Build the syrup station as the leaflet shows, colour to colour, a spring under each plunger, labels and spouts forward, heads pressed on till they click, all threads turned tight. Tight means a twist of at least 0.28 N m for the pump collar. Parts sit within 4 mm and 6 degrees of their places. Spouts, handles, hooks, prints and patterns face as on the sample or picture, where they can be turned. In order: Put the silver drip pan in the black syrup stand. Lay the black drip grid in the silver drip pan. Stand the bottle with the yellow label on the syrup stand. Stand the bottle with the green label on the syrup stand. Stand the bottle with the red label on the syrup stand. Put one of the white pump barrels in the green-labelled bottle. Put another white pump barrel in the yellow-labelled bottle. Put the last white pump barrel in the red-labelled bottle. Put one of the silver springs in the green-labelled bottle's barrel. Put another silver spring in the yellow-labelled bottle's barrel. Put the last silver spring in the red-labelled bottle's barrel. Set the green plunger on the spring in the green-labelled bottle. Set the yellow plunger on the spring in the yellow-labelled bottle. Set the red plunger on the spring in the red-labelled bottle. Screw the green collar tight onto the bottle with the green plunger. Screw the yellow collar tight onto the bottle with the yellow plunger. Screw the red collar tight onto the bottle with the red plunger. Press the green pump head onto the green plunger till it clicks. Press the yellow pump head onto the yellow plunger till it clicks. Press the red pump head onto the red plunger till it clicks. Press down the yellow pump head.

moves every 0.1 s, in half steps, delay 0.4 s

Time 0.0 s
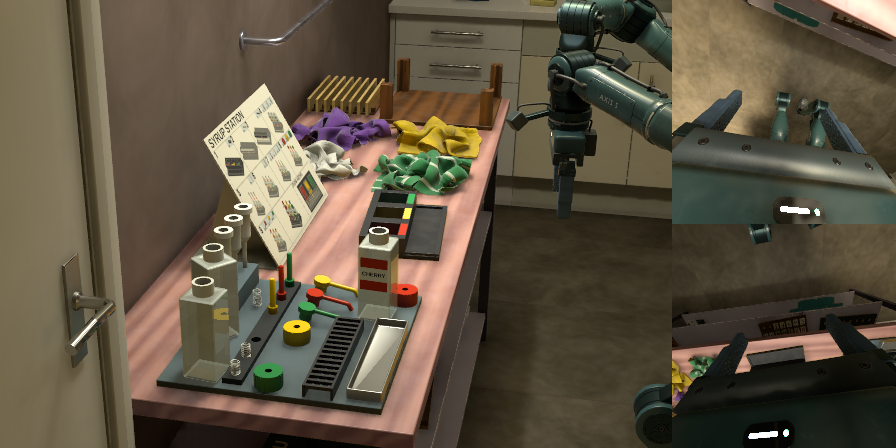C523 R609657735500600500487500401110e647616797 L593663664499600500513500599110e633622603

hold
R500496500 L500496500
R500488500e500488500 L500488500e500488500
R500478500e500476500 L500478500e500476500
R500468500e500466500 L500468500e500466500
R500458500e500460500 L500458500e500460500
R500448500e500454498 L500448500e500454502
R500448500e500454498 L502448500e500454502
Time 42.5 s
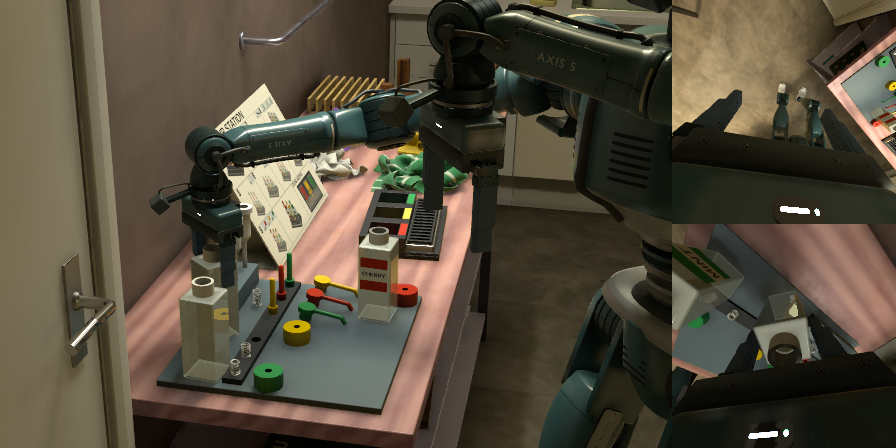C523 R452691656500600500439500579060e522634682 L534614522499600500468500595110e598573485

R500500500500500500494
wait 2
R500480500500500500490
R504456502
R512434506
R524426511
R539426519
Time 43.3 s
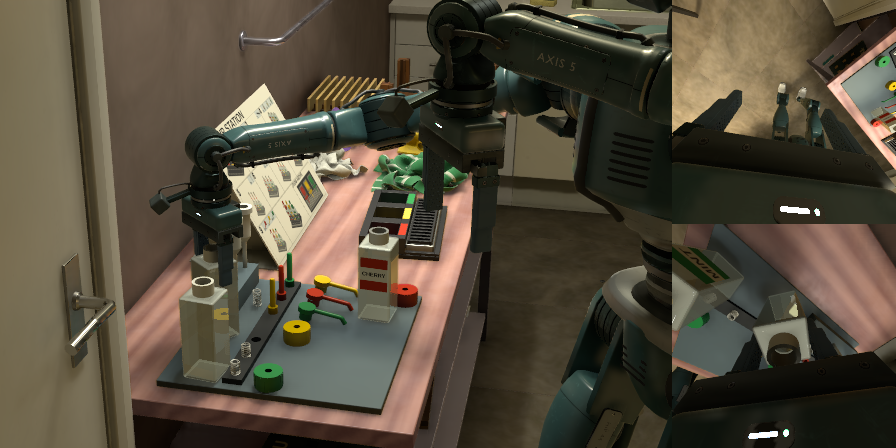C523 R452690656500600500438500579056e522634683 L534614522499600500468500595110e598573485

R555434528
R563450532498508498500
R565462534498520498500
R563474536500530498500
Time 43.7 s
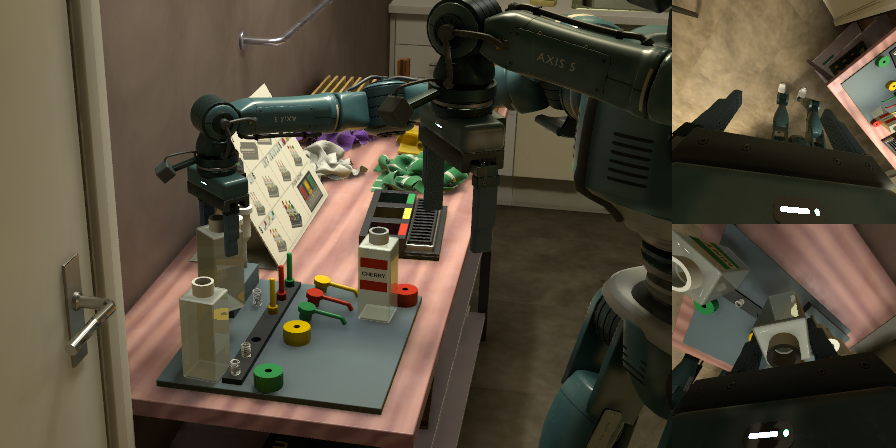C523 R457675658499600500438499579056e524630691 L534614522499600500468500595110e598573485

R561480536500534498500
R559486538500536498500
R559490540500538498500
R559494542500538498500
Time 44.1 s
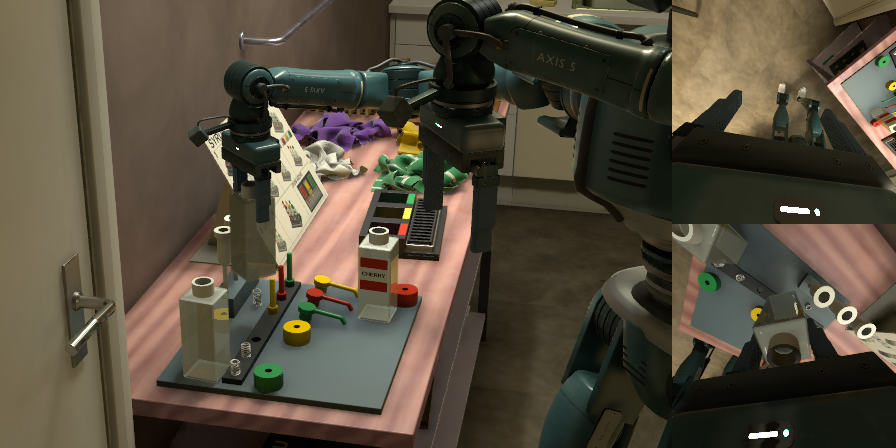C523 R471666665500600500449500586056e533627705 L534614522499600500468500595110e598573485

R557496544500538500500
R555498546498538500500
R553500548498536498500
R551500550500536498500
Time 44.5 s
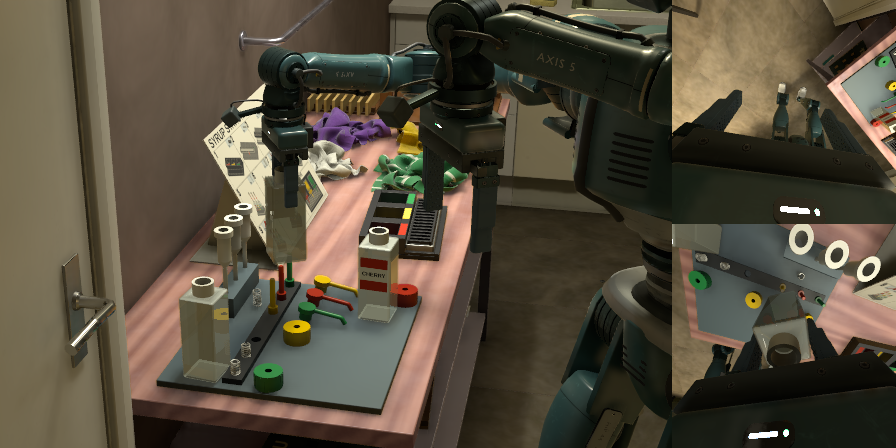C523 R484663674500600500475500597056e544622717 L534614522499600500468500595110e598573485

R548502551500536500500
R548504553500538500500
R548506553500538498500
R544508555500536498500
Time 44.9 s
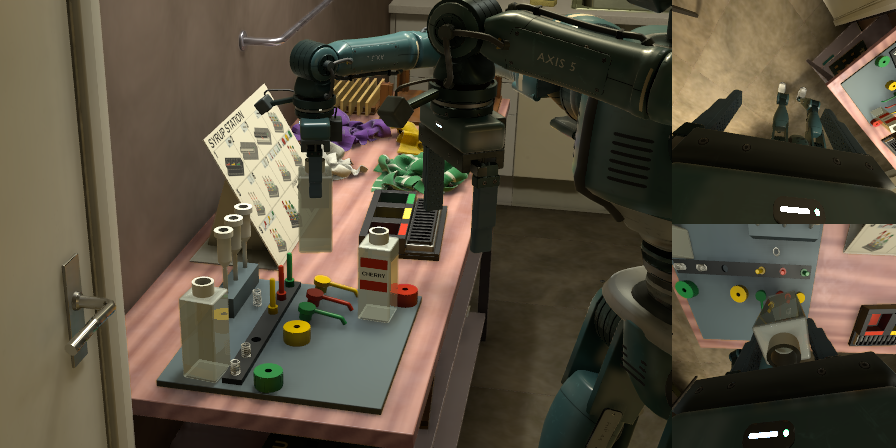C523 R496663684500600500503500600056e557610727 L534614522499600500468500595110e598573485

R540508557500536500500
R540508559500536500500
R538510561502536500500
R534510561502536498500
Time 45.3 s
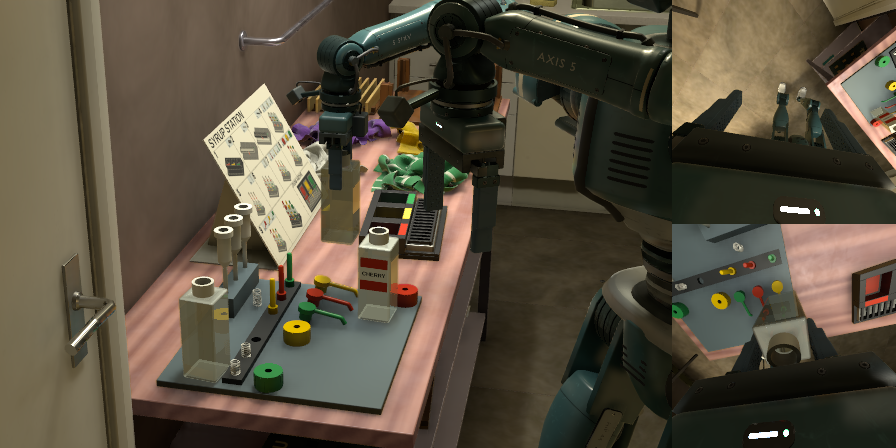C523 R506665696500600499531500595056e570594730 L534614522499600500468500595110e598573485

R532510561500536498500
R530510565500536500500
R528510565502538500500
R526510565502538500500
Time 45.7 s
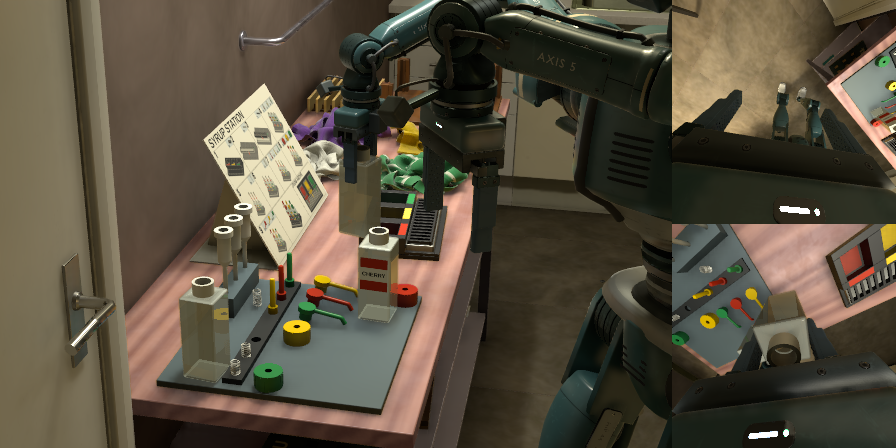C523 R514667709500600500556500583056e580583729 L534614522499600500468500595110e598573485

R524510567500536500500
R522510569500536500500
R520510569500536498500
R518512569502538498500e506508504
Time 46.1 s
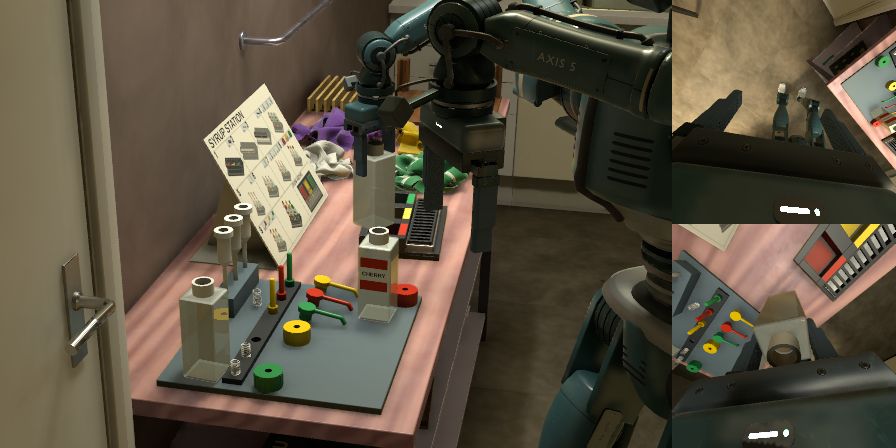C523 R521669723500600500577500564056e585578728 L534614522499600500468500595110e598573485

R516512569502538500500
R514512568500536500500
R512512570500536500500
R508512568502536500500
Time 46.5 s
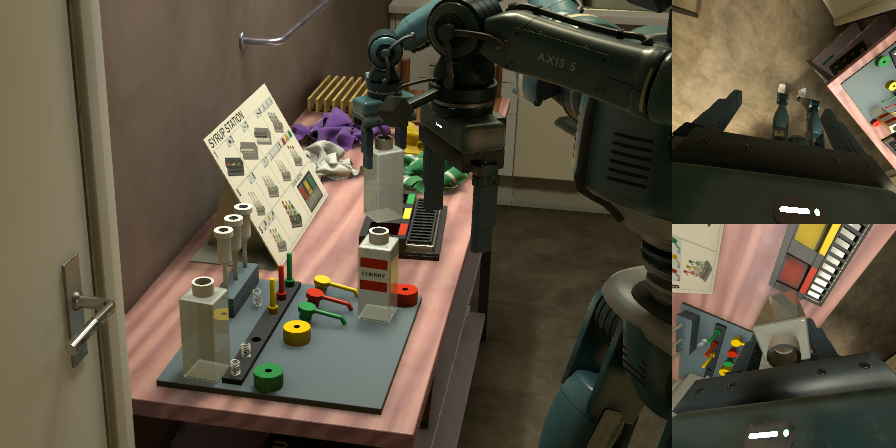C523 R525672738500600499592500540056e588578728 L534614522499600500468500595110e598573485

R508512568502536500500
R506512570502536500500
R504514568500536500500
R502516554500528498500
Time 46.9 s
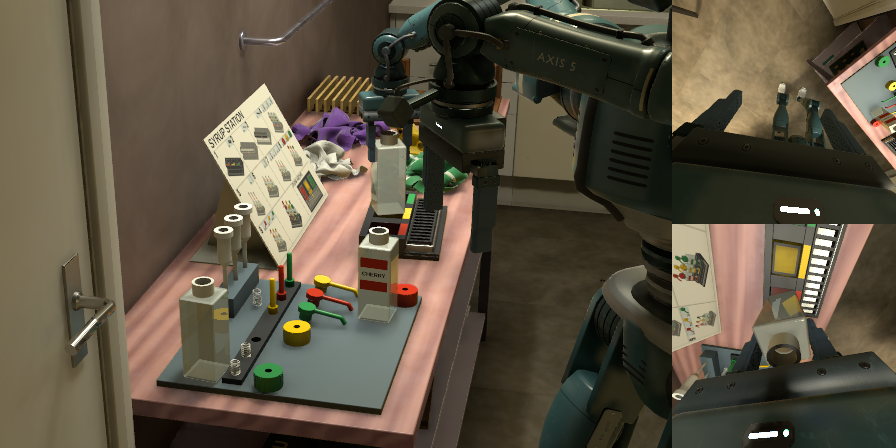C523 R527674753500600499599500513056e586581729 L534614522499600500468500595110e598573485

R501514538502518500500
R501508520502508500500
hold
hold
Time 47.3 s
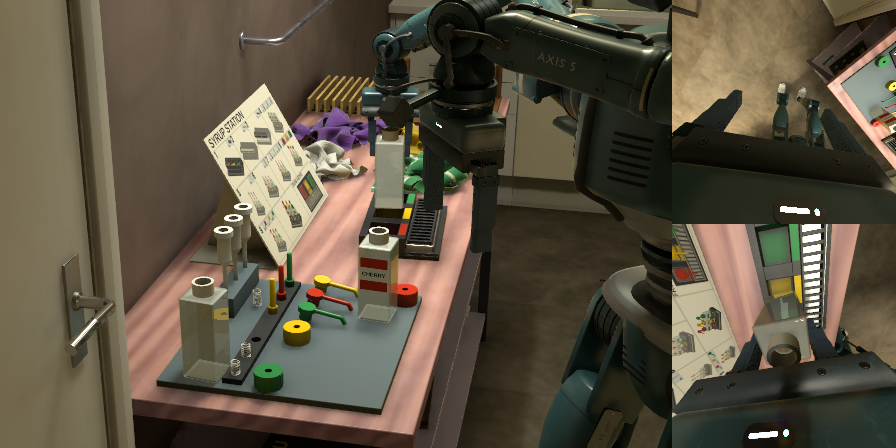C523 R528678767500600499599500488056e582586731 L534614522499600500468500595110e598573485

hold
hold
R500506500
R502514502
R502520502
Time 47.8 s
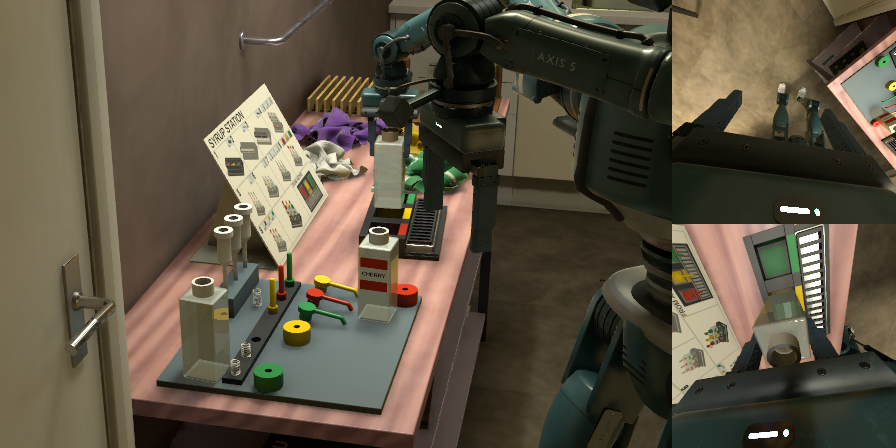C523 R528679769500600500599500484056e581587731 L534614522499600500468500595110e598573485

R500522500
R498520498
R500518500
R502512502
hold
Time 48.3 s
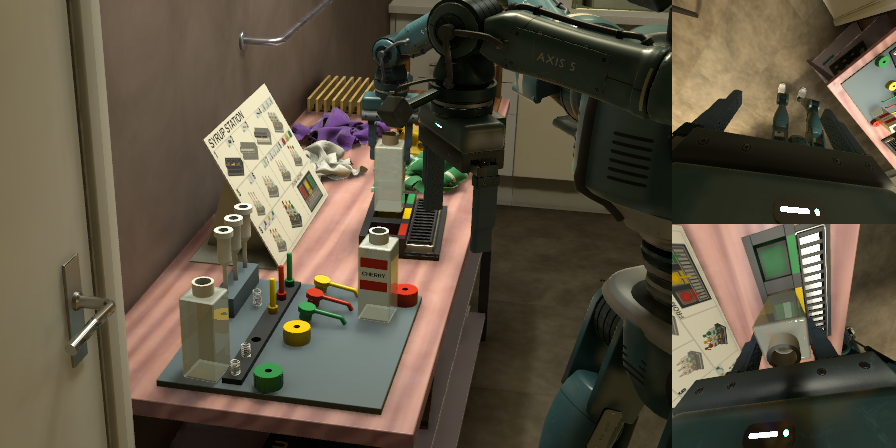C523 R529682770500600499599500484056e579589731 L534614522499600500468500595110e598573485

hold
hold
hold
hold
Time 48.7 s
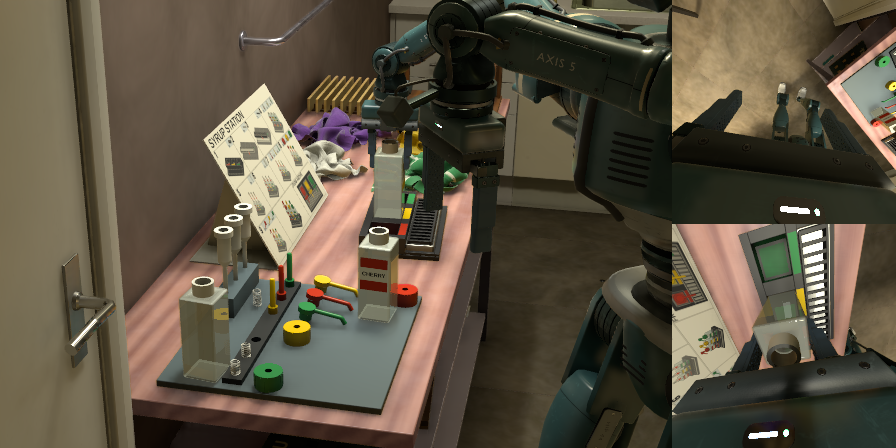C523 R529685770500600500599500484056e579590731 L534614522499600500468500595110e598573485

R502500498
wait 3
R502508498
R502516498
R500524500
R500528500
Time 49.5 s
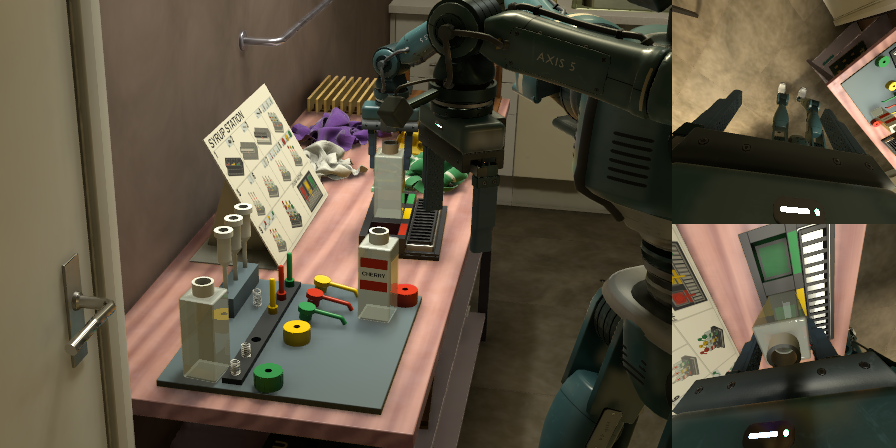C523 R529685769499600500599500485056e579590731 L534614522499600500468500595110e598573485

R502524500
R502516498
R502508498
hold
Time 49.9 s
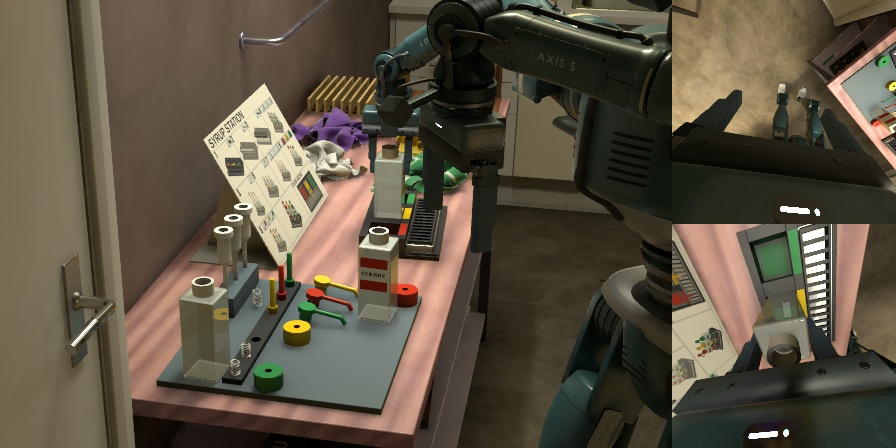C523 R529689769499600500599500485056e577592731 L534614522499600500468500595110e598573485

hold
R500502500498500498510
R500502500498500498509
hold
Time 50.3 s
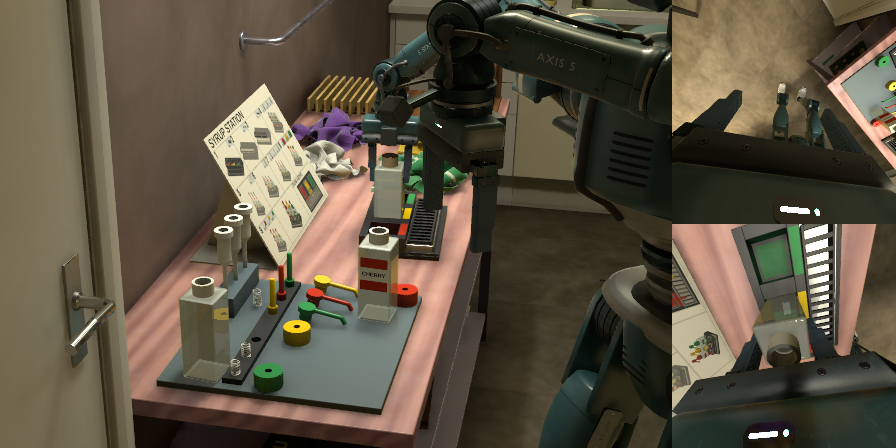C523 R529692769499600500599501485056e576593731 L534614522499600500468500595110e598573485

R500500500500500500500
hold
hold
hold
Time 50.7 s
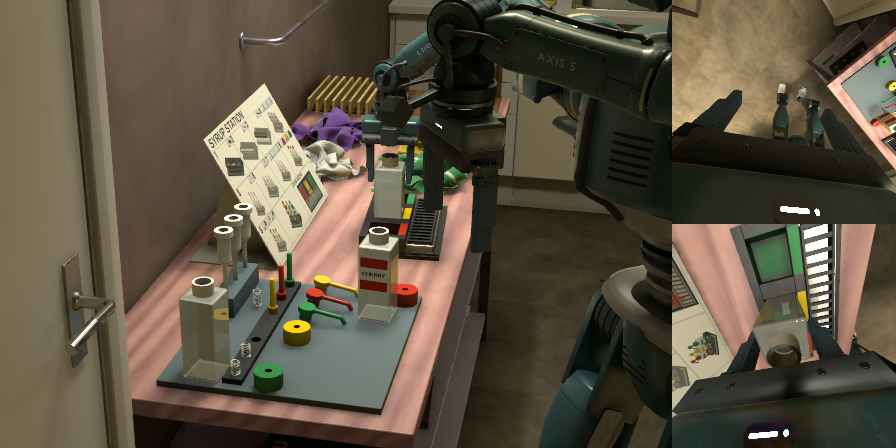C523 R529692769500600499599500485065e576594731 L534614522499600500468500595110e598573485

R500480500e514496502
R500458500e524484501
R500442500e522470497
R498438498e520468495
R492442488500496500500e520470495
R483454469500490500503e516474494
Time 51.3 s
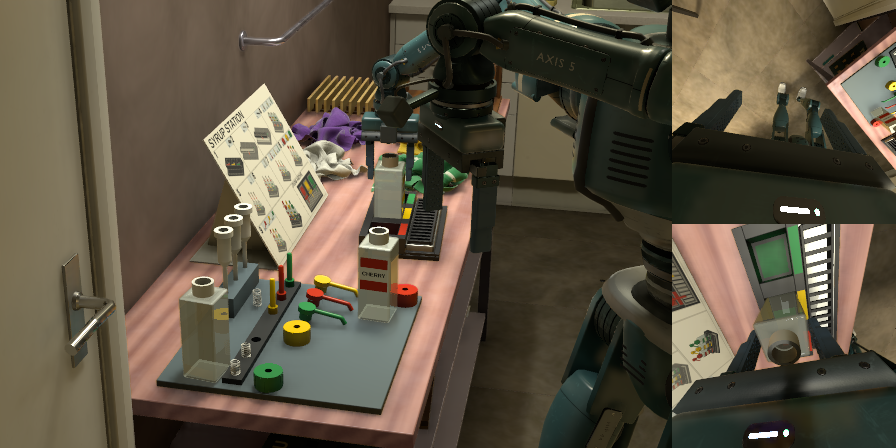C523 R529688769500600499599500485065e578592732 L534614522499600500468500595110e598573485

R468466441500482500500
R456478417498478500500
R451488405498474500500
R449492404500474500500
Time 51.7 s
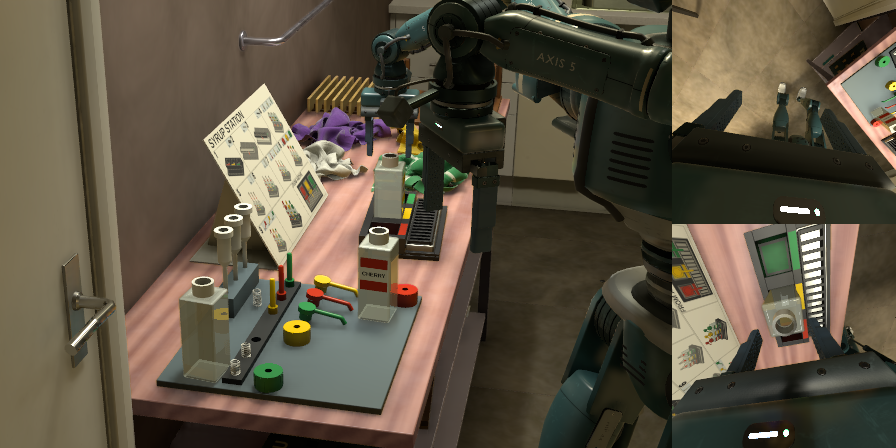C523 R527676766500600500599500488068e582586731 L534613522499600500468500595110e598573485

R447494400500474500500
R447496400498474500500
R447498402498472500500
R449498404500472500500e470540505
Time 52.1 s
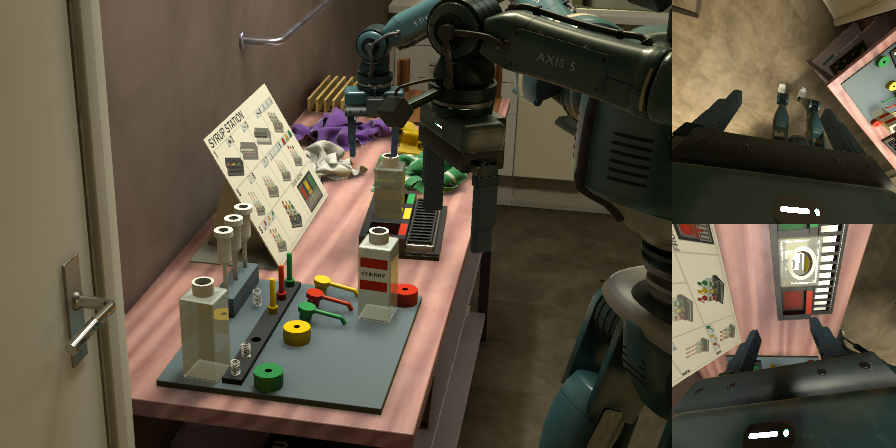C523 R517672747500600500600500507068e581583730 L534614522499600500468500595110e598573485

R449498402500474500500e462546503
R447498400498474500500e456556501
R449500400498474500500
R447500402500474502500
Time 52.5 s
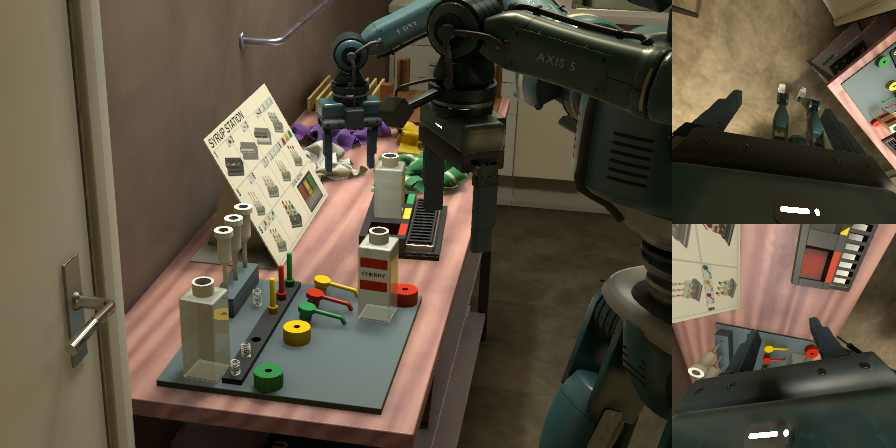C523 R506671726501600500596500527068e574588730 L534614522499600500468500595110e598573485

R449500402500474500500
R449500400500474500500
R449500402500474500500
R447500402500472500500
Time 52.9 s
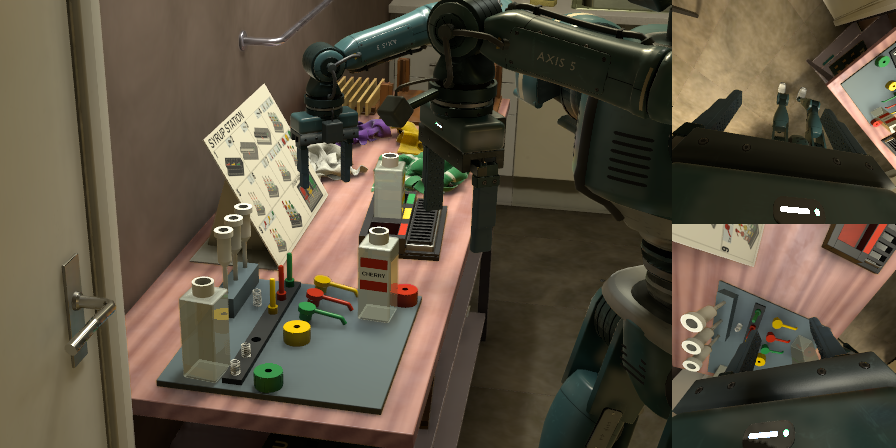C523 R494671704500600500589500546068e563602729 L534614522499600500468500595110e598572485

R447502400500472502500
R449502400500474502500
R449502402500474500500
R449502402500472500500
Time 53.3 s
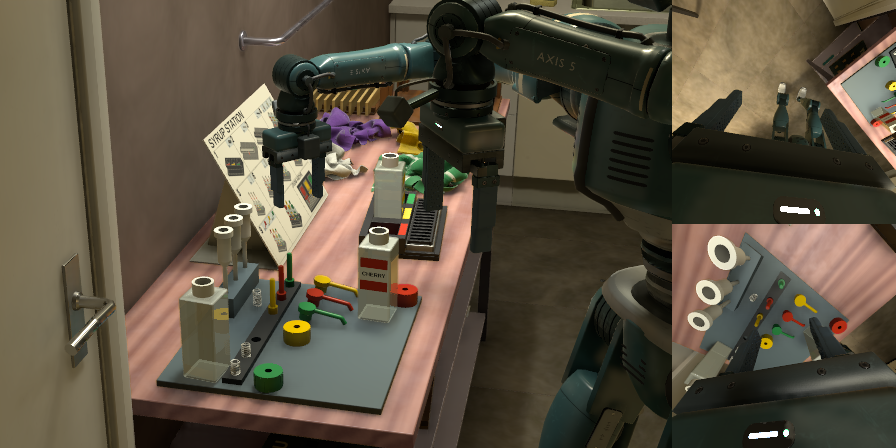C523 R483671683501600500578499563068e547622719 L534614522499600500468500595110e598572485

R449502400500472500500
R449502400500474502500
R449502402500474502500
R449504404500474502500
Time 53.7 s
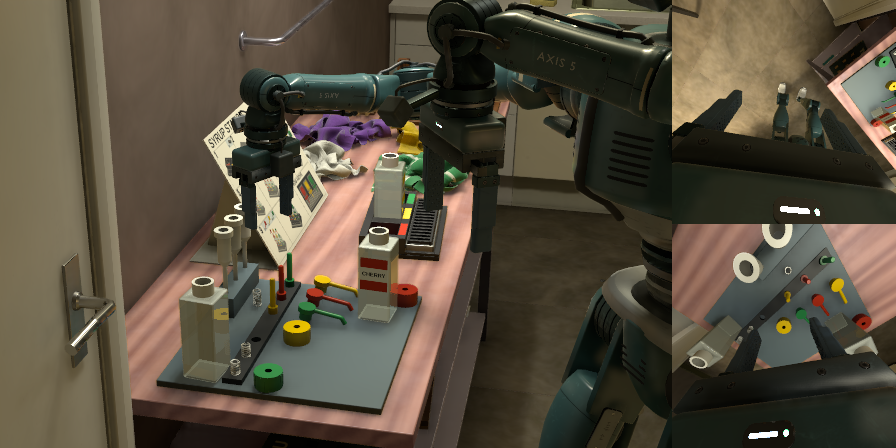C523 R471671662501600500564499577068e532631702 L534614522499600500468500595110e598572485

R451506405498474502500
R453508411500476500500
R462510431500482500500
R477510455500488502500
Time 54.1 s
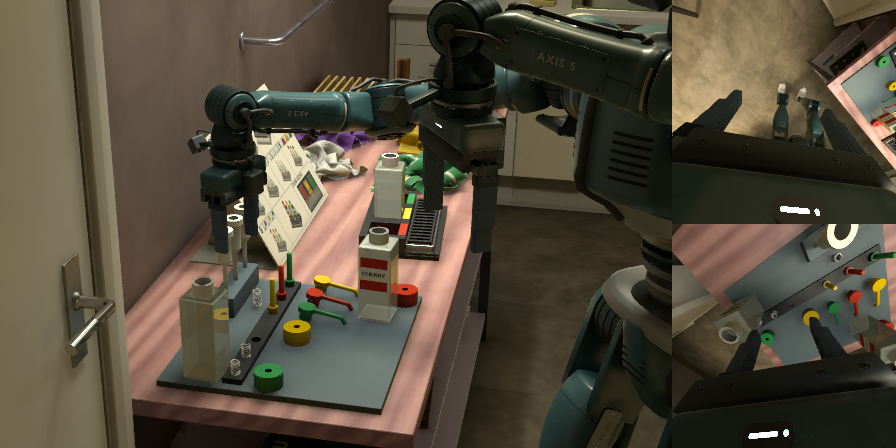C523 R460672640501600500547499588068e520631681 L534614522499600500468500595110e598572485

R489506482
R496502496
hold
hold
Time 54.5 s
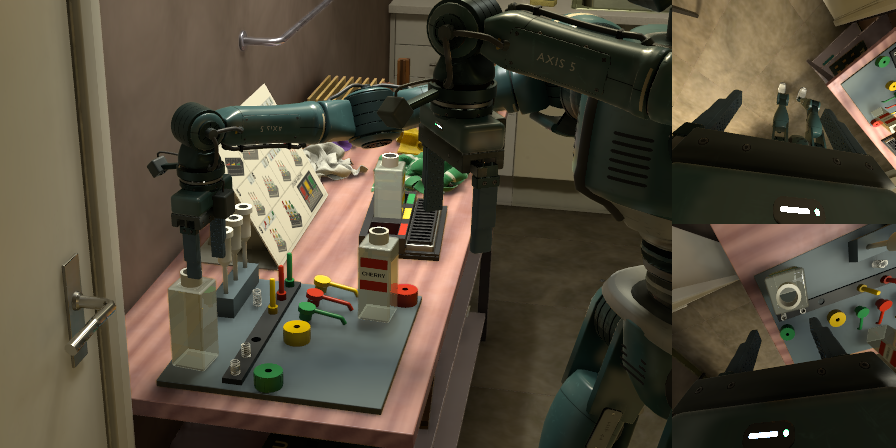C523 R452674625501600501534499594068e515627663 L534614522499600500468500595110e598572485

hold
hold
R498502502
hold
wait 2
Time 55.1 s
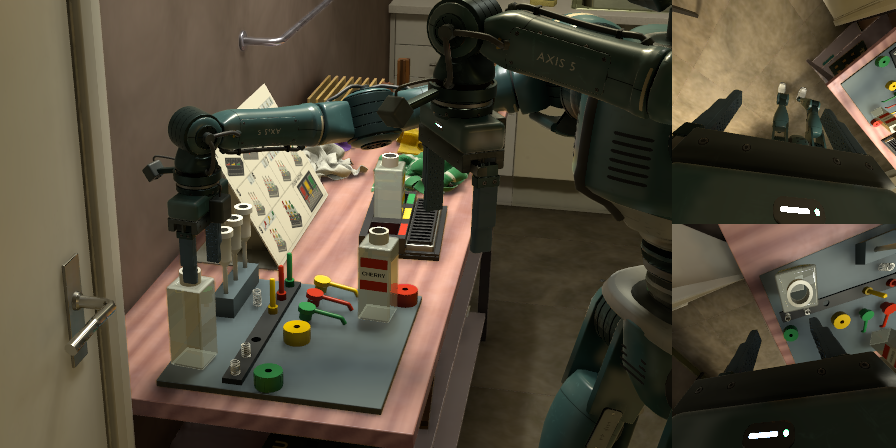C523 R452674624500600500534500594068e515627663 L534614522499600500468500595110e598572485

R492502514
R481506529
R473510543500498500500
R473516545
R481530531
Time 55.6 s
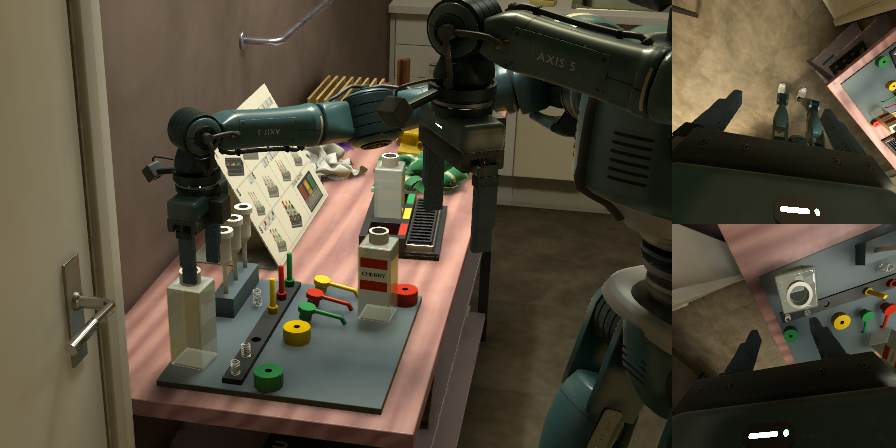C523 R451674624500600500533500594068e515627663 L534614522499600500468500595110e598573485

R492542514
R498550502
R500552500
R500546498
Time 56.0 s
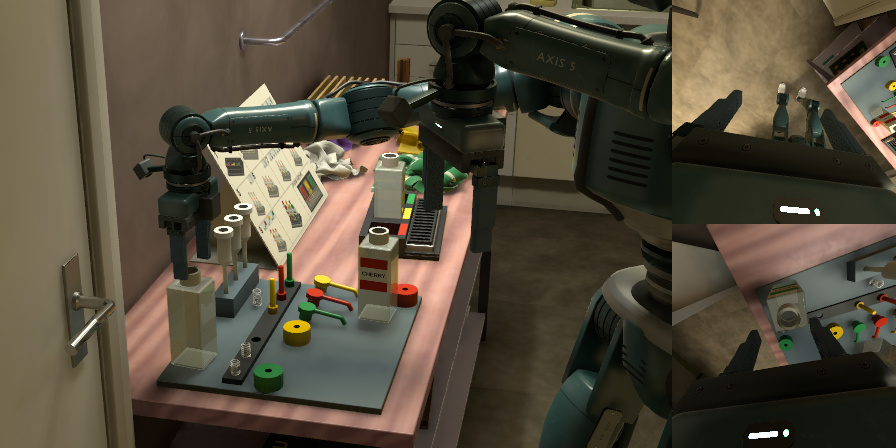C523 R446677633500600500533500595068e515626662 L534614522499600500468500595110e598572485

R502536500
R502520500
hold
hold
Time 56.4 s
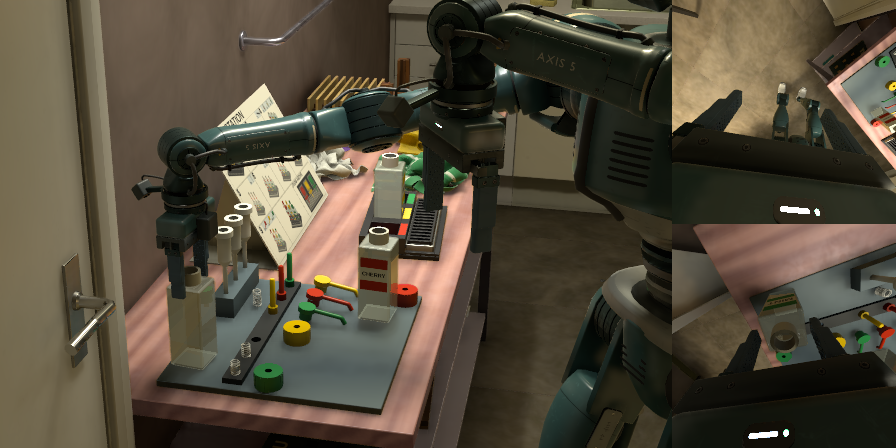C523 R445688634500600500533500595068e516629659 L534614522499600500468500595110e598572485

R500500500500500500484
R500500500
hold
hold
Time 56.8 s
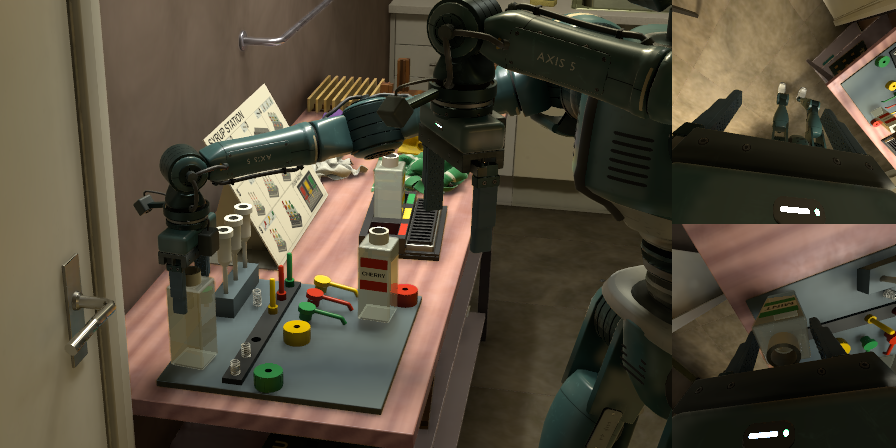C523 R445691634500600500533500595068e516630659 L534614522499600500468500595110e598572485

hold
R500500500500500500494
hold
hold
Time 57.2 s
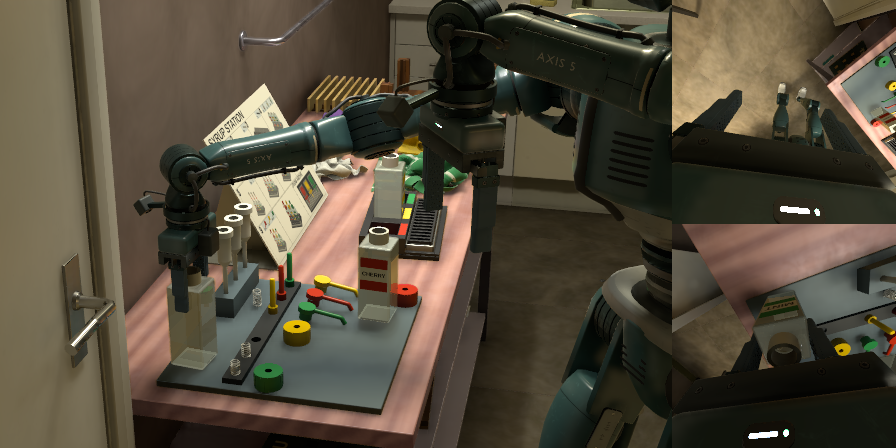C523 R445691634500600500533500595056e516630659 L534614522499600500468500595110e598572485

R500480500500504500490
R502456502500510500500
R508430510498522500500
R519418523498532500500
R535424541500538500500
R548438555500538498500
R558456568500538498500e531516589
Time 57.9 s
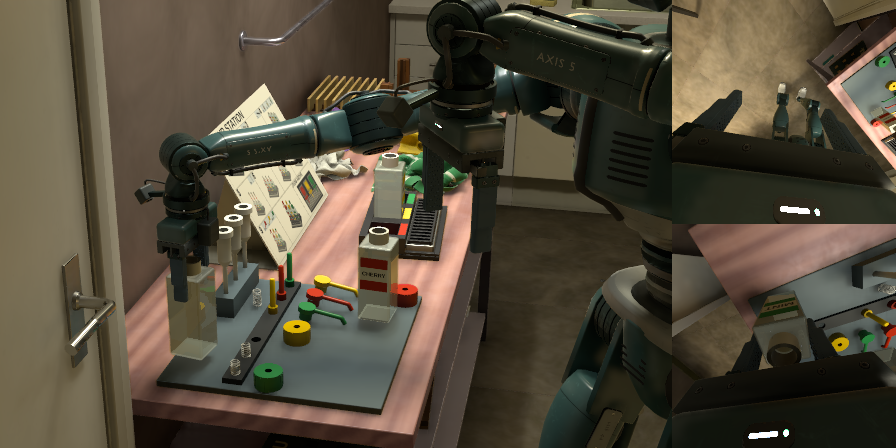C523 R446683635500600500541500591056e516628664 L534614522499600500468500595110e598572485

R562472574500538498500e539516589
R562480576500540498500
R562482578500540498500
R562482580500538498500e551486586
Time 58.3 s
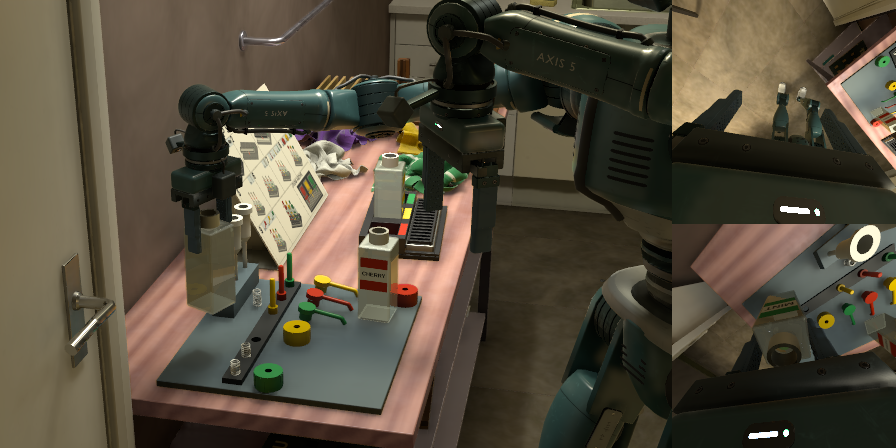C523 R456669646499600500564500576056e520629682 L534614522499600500468500595110e598573485

R560482580498538498500e555470586
R560482582498540498500e560466580
R558482582500538498500e564464572
R556482582500538498500
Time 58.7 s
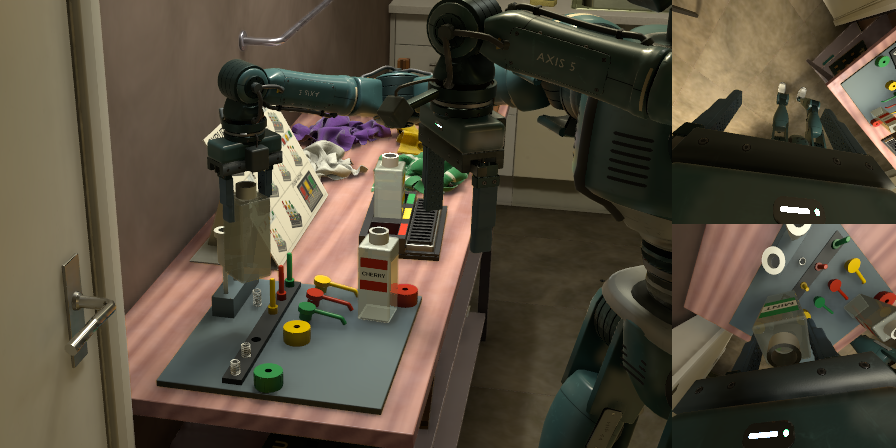C523 R469664662499600500584500555056e531628701 L534614522499600500468500595110e598573485

R554482582500538498500
R554482584500538498500
R552482584500538500500
R551480586500538500500
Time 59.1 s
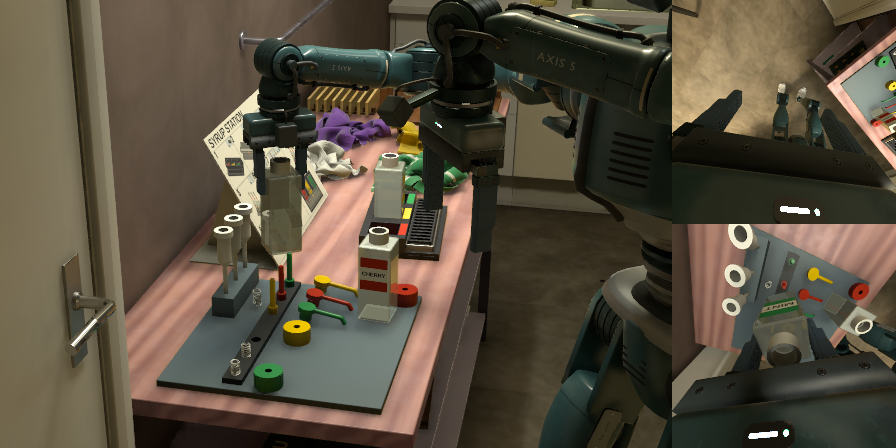C523 R482660680500600500596500528056e545620718 L534614522499600500468500595110e598573485

R550480584500538498500
R547480585500538498500
R545480587500538500500
R545480587500538500500
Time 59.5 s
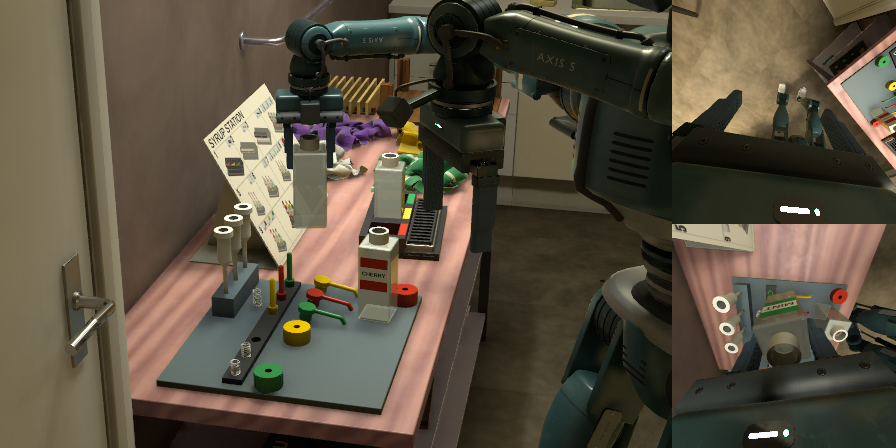C523 R494656698500600500600500499056e562604729 L534614522499600500468500595110e598573485

R545480589500538500500
R541482589502538500500
R541482589502538498500
R539480591500538498500
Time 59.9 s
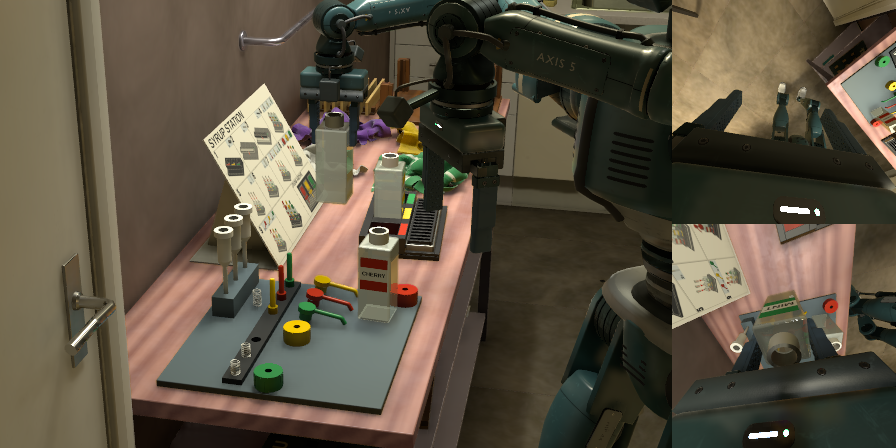C523 R504652717500600499595499470056e577588730 L534614522499600500468500595110e598573485

R539480591500538500500
R537480591502536500500e524494499
R535480591502538500500
R535482593500538500500
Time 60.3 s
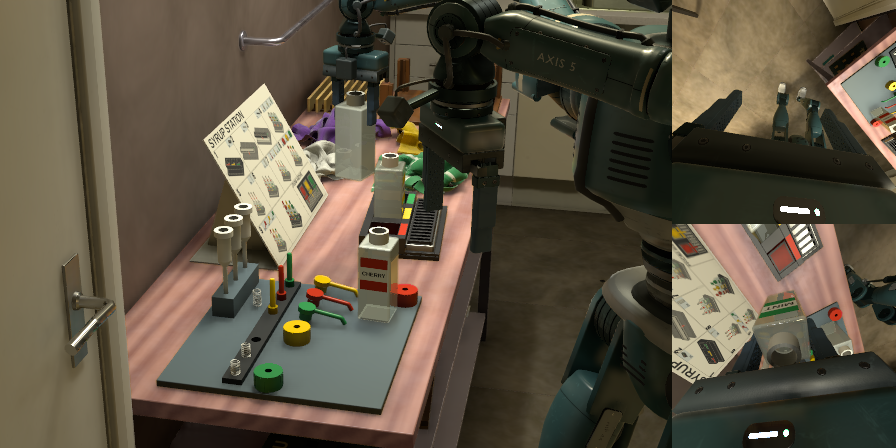C523 R513648737500600499583499444056e586581729 L534614522499600500468500595110e598573485

R535482593500538498500
R531482591502538498500
R529486591502538500500
R527500589502536500500
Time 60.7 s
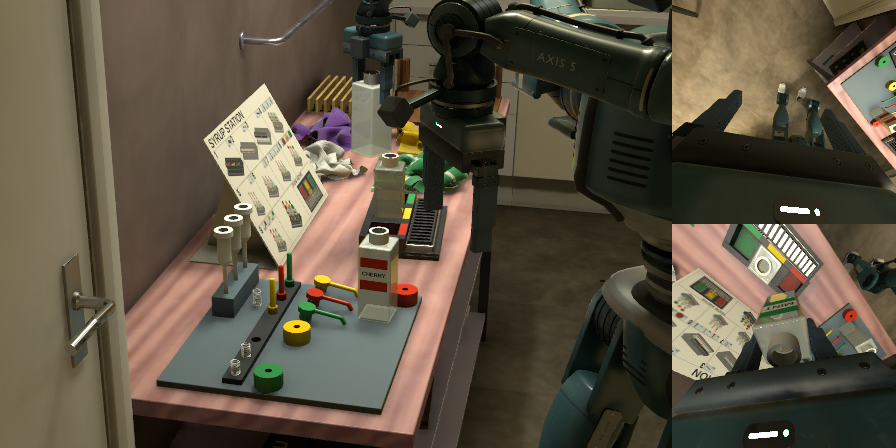C523 R521644757500600499564499423056e590580729 L534614522499600500468500595110e598573485

R526520581500534498500
R520550565500536498500
R515576550502538500500
R509590536502538500500
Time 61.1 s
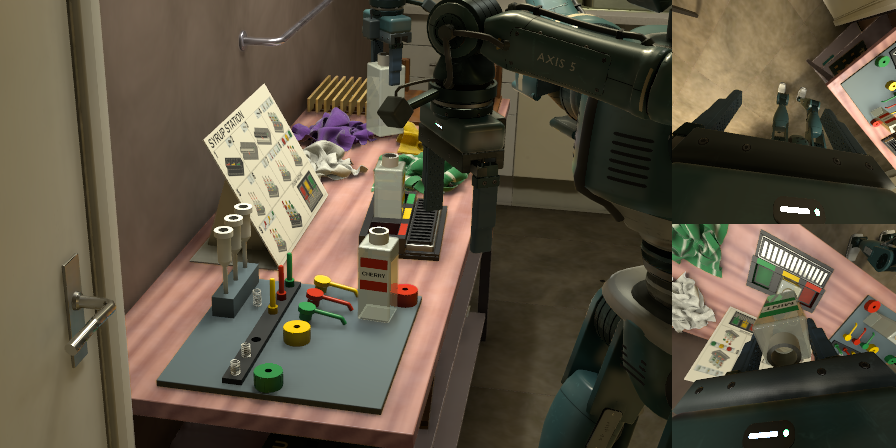C523 R528641776500600499539499408056e585582730 L534614522499600500468500595110e598573485

R505596524502538500500
R504598514502536500500
R502592508502534500500
R502572502500526500500
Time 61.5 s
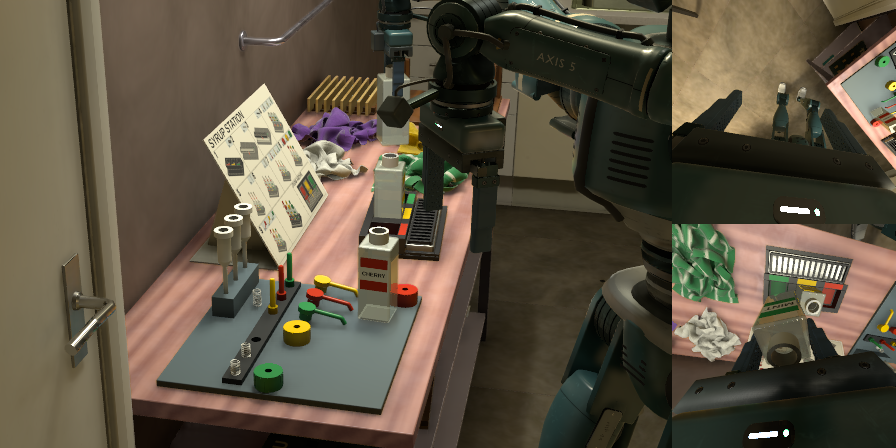C523 R531656788500600498512498401056e578591731 L534614522499600500468500595110e598573485

R500548500500516500500
R500522500502508500500
hold
hold
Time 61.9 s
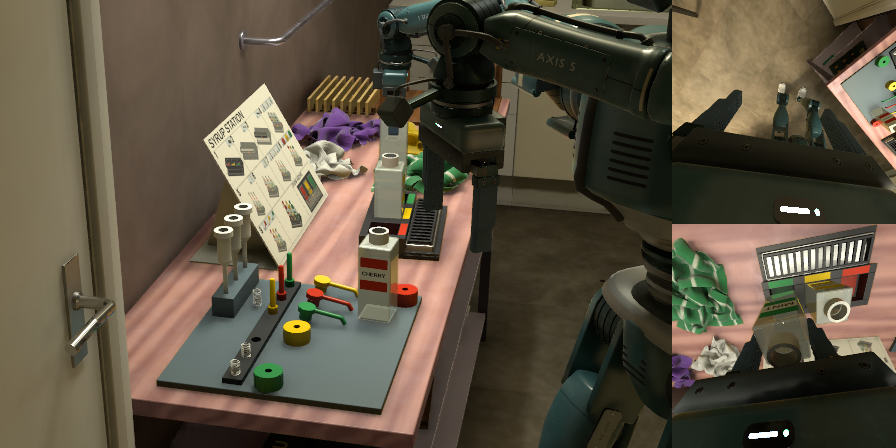C523 R532676790499600499488499401056e573599732 L534614522499600500468500595110e598573485

R500500500
hold
R502508500
R502514500
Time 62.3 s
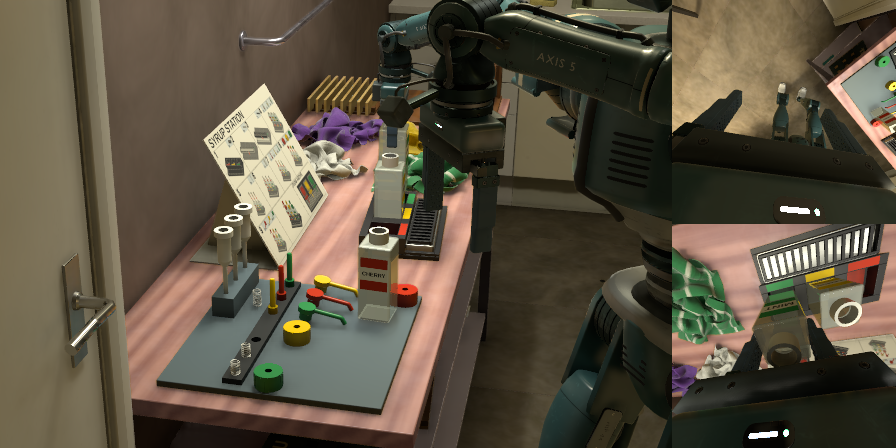C523 R532678790499600500484500401056e572600732 L534614522499600500468500595110e598573485

R500520500
R500522500
R500522500
R500518500
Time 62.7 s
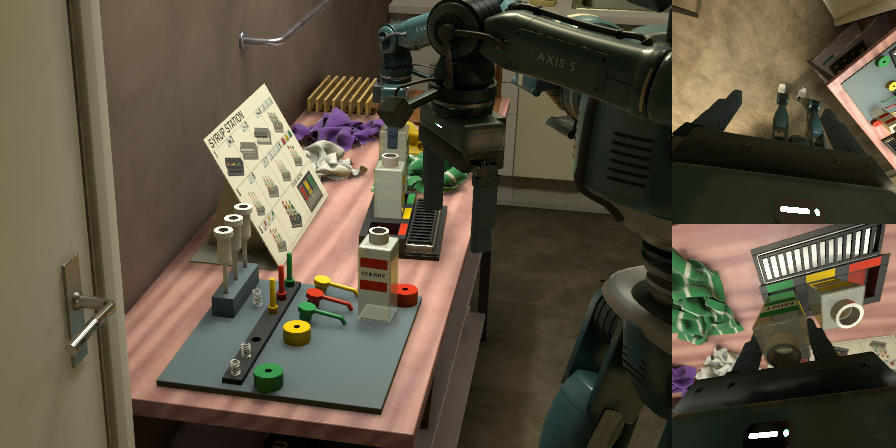C523 R532680790499600500484500401056e572601731 L534614522499600500468500595110e598573485

R500512500
R500504500
hold
hold
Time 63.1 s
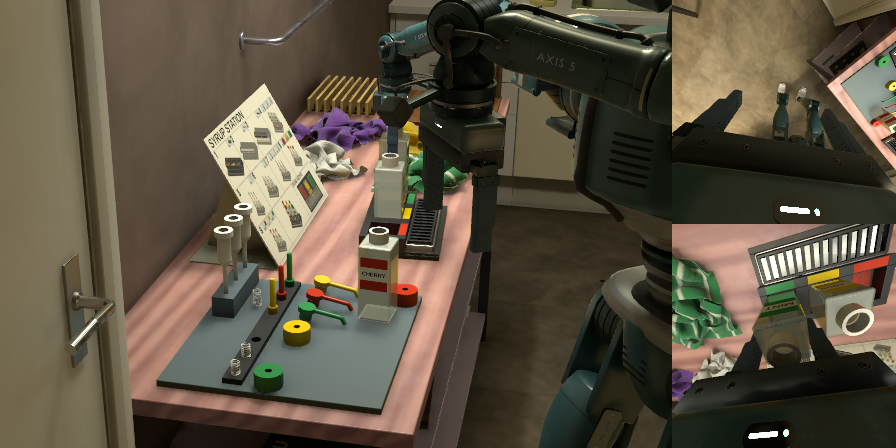C523 R532685790499600500484499401056e570603731 L534614522499600500468500595110e598573485

hold
hold
R502500500
hold
hold
